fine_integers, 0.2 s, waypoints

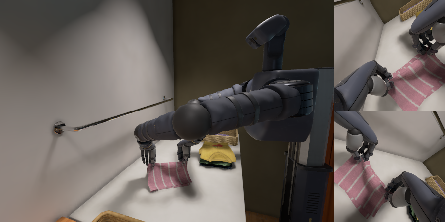R 423 24 95, 5 2 -100, 67 -74 2, 0, tips 17 43 122, 21 59 126, 4 58 125, -13 52 122, -27 54 109. L 563 80 95, -5 -2 -100, -24 97 -1, 0, tips 17 -44 122, 21 -58 126, 4 -57 125, -12 -51 122, -27 -53 109. Base. Camera 318 805 492, 22 -96 -18, -97 -22 -3
42286,2379,9521,-29285,-11260,-899,16,1662,4313,12245,2079,5903,12579,372,5755,12471,-1269,5228,12188,-2731,5443,10943,56278,7998,9496,3792,-30659,240,0,1660,-4381,12223,2056,-5759,12584,384,-5693,12546,-1229,-5095,12198,-2737,-5277,10930,0,0,0

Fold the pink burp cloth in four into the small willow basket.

42180,2299,11806,-29144,-11797,-822,0,1757,5613,11711,2007,4640,12133,410,5265,12245,-1270,5306,12189,-2742,5521,10943,56279,8417,11778,4193,-30607,251,0,1759,-5689,11684,1993,-4564,12149,408,-5086,12241,-1229,-5169,12197,-2744,-5269,10930,-2,0,-1
